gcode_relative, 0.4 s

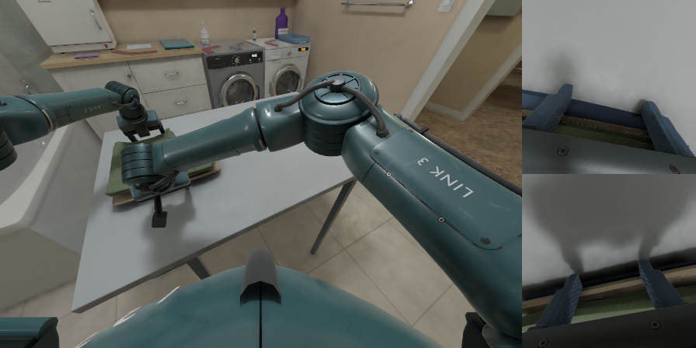R 417 247 824, 45 27 -85, -48 88 2, 70. L 675 419 821, 37 20 -91, 46 -89 -1, 85. Base. Head 0 45. Camera 111 0 1196, 71 0 -71, 0 -100 0

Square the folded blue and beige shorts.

T1 G91 G1 X-2.9 Y-2.0 Z1.1
T2 G91 G1 X3.3 Y1.2 Z1.0 A0.0 B0.0 C0.0 S85.0
